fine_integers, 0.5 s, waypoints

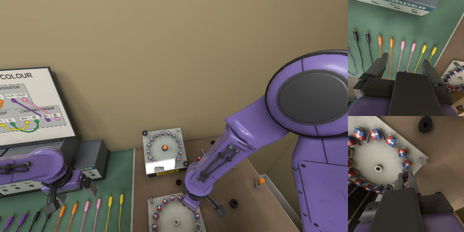R 318 -131 50, 0 0 -100, 70 -71 0, 15. L 409 280 122, 0 0 -100, 0 -100 0, 94. Base. Camera 134 -17 653, 77 -16 -62, -20 -98 0
31793,-13092,5017,-29042,-11909,53,1480,40929,28046,12224,-31401,6,-75,9400,0,0,0

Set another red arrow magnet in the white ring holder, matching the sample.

31802,-13150,3823,-29084,-11930,-43,0,40953,28017,12221,-31398,5,-70,9400,17,1,5
